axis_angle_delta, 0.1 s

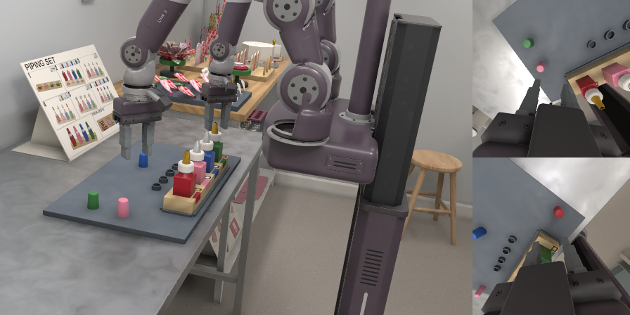R 331 -200 131, -1 1 -100, -71 -70 0, 42. L 413 201 166, -1 -1 -100, -64 -77 2, 42. Base. Camera -22 1276 596, 18 -92 -35, -97 -22 10

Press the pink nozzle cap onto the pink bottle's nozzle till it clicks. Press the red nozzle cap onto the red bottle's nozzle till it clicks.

right position: 0.6 -2.5 -2.8; rotation: -0.02 0.00 1.00 23.5
left position: 1.4 2.5 -3.6; rotation: 0.03 -0.01 1.00 24.5
base: 0.0 0.0 0.0
